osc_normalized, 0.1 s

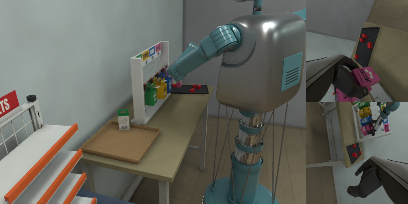R 358 -438 152, 44 -28 -85, 59 80 4, 24, tips 15 20 124, 15 74 126, 6 43 74. L 525 21 174, 31 44 -84, -59 79 19, 56, tips 15 -11 125, 24 -83 126, 7 -82 126. Base. Camera -626 1159 703, 72 -57 -40, -63 -78 -4

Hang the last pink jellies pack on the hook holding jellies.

[0.000, 0.000, 0.000, 0.000, 0.000, 0.000, 0.49, 0.000, 0.000, 0.000, 0.000, 0.000, 0.000, 0.000, 0.000, 0.000, 0.033, 0.016, 0.000, 0.000, 0.000, 0.000, 0.14, 0.000, 0.000, 0.000, 0.000, 0.000, 0.000, 0.000, 0.000, 0.000, 0.000, 0.000, 0.000]
